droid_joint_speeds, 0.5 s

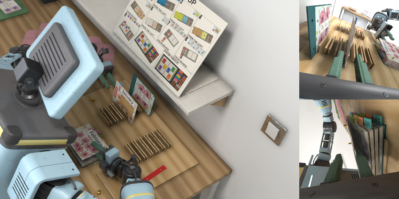R joints 96 63 -93 127 -24 32 -7, 335 -71 69, -18 97 -18, 0 -18 -98, 30. L joints 83 47 -54 75 145 -71 100, 567 196 72, -3 -99 -17, -99 0 15, 24. Torso joints 338. Base. Camera -156 -919 1380, 45 53 -72, 82 -56 10

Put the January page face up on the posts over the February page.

[-0.02, 0.03, 0.01, -0.01, 0.01, 0.04, -0.03, 0.73, -0.03, -0.10, 0.00, 0.16, -0.11, 0.22, 0.00, 1.00, 0.000, 0.000, 0.000, 0.000]
